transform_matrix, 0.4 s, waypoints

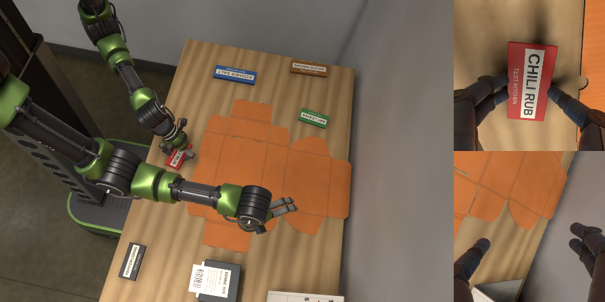R 704 -204 177, 53 37 -77, 63 44 64, 106, tips 0 -62 145, 12 61 146, -12 61 146. L 348 -8 16, -1 0 -100, 97 -23 -1, 49, tips 0 32 144, 12 -34 146, -12 -34 146. Base. Camera 599 -507 1200, -6 42 -91, 98 20 2
right matrix: -0.575 0.626 0.526 0.704 0.818 0.442 0.368 -0.204 -0.002 0.642 -0.766 0.177; gripper: 0.106; thumb: 0.000 -0.062 0.145; index: 0.012 0.061 0.146; middle: -0.012 0.061 0.146
left matrix: 0.229 0.973 -0.008 0.348 0.973 -0.229 0.002 -0.008 0.001 -0.008 -1.000 0.016; gripper: 0.049; thumb: 0.000 0.032 0.144; index: 0.012 -0.034 0.146; middle: -0.012 -0.034 0.146
base: 0.000 0.000 0.000

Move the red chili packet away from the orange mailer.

right matrix: -0.575 0.626 0.526 0.705 0.818 0.442 0.369 -0.204 -0.002 0.643 -0.766 0.176
left matrix: 0.032 0.999 -0.001 0.348 0.999 -0.032 0.003 0.045 0.003 -0.001 -1.000 0.048; gripper: 0.034; thumb: 0.000 0.003 0.134; index: 0.012 -0.006 0.139; middle: -0.012 -0.006 0.139
